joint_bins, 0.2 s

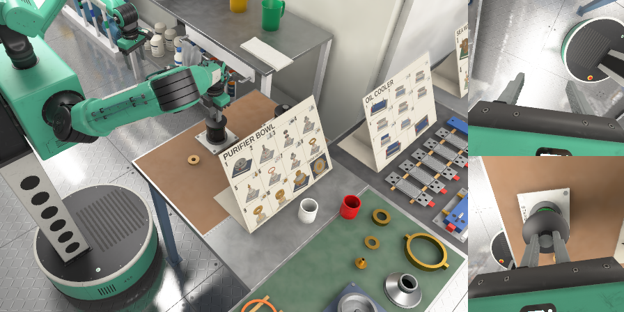R joints -38 133 25 112 116 -60 34, 528 -344 127, 0 1 -100, 8 -100 -1, 23. L joints 108 33 -97 119 -75 85 11, 456 82 178, 0 0 -100, -96 -28 0, 70. Torso joints 566. Base. Camera -114 -1187 1115, 43 50 -75, 75 -66 0

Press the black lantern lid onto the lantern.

127 128 128 128 128 129 128 1 128 128 128 128 128 128 128 163 128 128 128 128
